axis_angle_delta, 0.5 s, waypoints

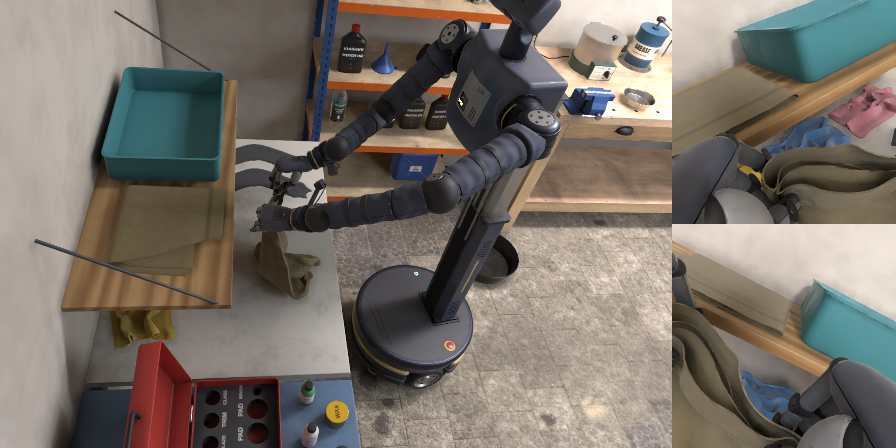R 661 -28 1073, 42 14 -90, 90 -22 39, 0, tips 16 36 125, 22 51 126, 2 47 125, -12 47 122, -27 48 109. L 708 94 1075, 3 -42 -91, -89 40 -22, 0, tips 23 -55 118, 21 -71 125, 5 -41 122, -12 -55 122, -27 -87 110. Base. Camera 955 1093 2204, -28 -62 -73, -95 28 13

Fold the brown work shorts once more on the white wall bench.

right position: 1.1 0.1 -0.9; rotation: 0.20 0.41 0.89 1.1; thumb: 0.1 1.9 -0.6; index: -0.2 -1.3 -0.5; middle: 0.2 -0.5 -0.2; ring: 0.0 0.1 0.0; little: 0.0 0.1 0.0
left position: 0.7 0.4 -1.2; rotation: 0.09 0.18 0.98 2.6; thumb: -0.4 -1.5 -0.9; index: 0.0 1.3 -0.3; middle: 0.1 0.5 -0.3; ring: 0.0 -0.1 0.0; little: 0.0 -0.1 0.0
base: 0.0 0.0 0.0
